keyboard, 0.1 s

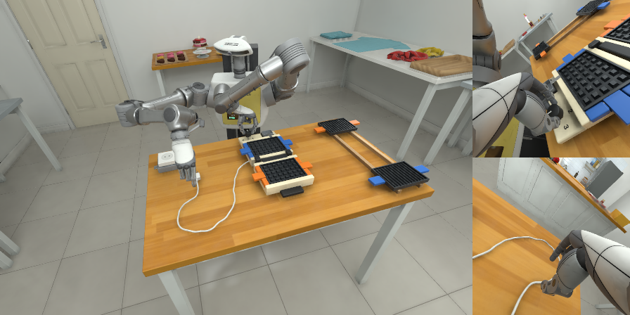R -192 568 629, 0 100 -1, 23 -1 -97, 29, tips 13 19 134, 17 82 135, 7 47 80, -11 43 71. L 24 602 996, 0 100 0, -97 0 -26, 23, tips 15 -31 133, 25 -71 135, 6 -70 135, -11 -47 60. Base. Camera 1475, -3 61 79, 100 6 0

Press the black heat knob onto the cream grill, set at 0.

R> x1 L> f2 k1 x15 thumb 0 0 1 middle 0 -1 1
